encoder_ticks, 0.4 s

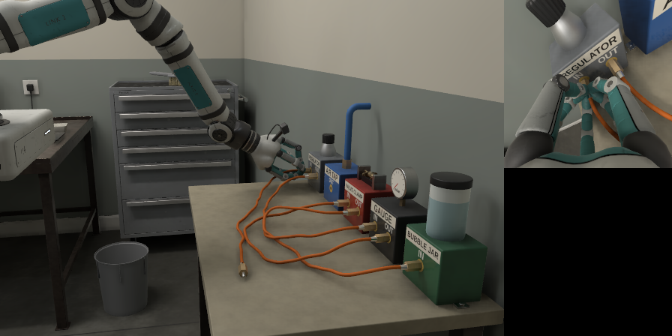R joints -32 61 84 57 -34 146, 776 307 46, 86 -2 -51, -51 0 -86, 5, tips 0 -9 139, 10 -4 143, 8 7 143, -8 8 143, -10 -4 143. Torso joints 685. Base. Camera 410 -898 384, 18 95 -26, 98 -19 0
1686,2745,3007,2698,1662,3707,5,0,-9,139,10,-4,143,8,7,143,-8,8,143,-10,-4,143,685,0,0,2048

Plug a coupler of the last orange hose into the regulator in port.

1697,2758,2970,2705,1676,3688,25,0,10,125,-24,8,108,-15,-22,108,16,-21,108,25,8,108,685,0,0,2048
